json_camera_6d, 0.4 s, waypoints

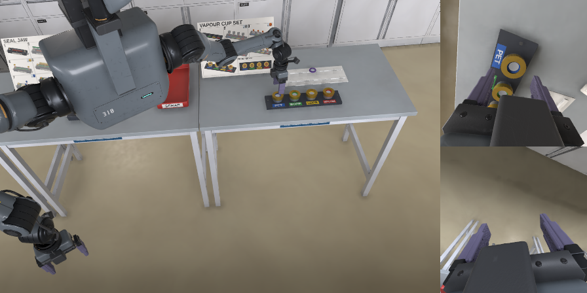R -470 351 1058, 6 64 77, -84 45 -30, 94. L 298 -304 1736, 6 64 77, -21 -75 63, 68. Base. Camera 1265, -6 -64 -77
{"right": {"position": [-0.470, 0.351, 1.058], "rotation": [0.532, 0.630, -0.565, -0.844, 0.446, -0.297], "gripper": 0.094}, "left": {"position": [0.298, -0.304, 1.736], "rotation": [-0.976, 0.200, -0.085, -0.208, -0.745, 0.634], "gripper": 0.068}, "base": [0.000, 0.000, 0.000]}

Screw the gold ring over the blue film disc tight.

{"done": true}
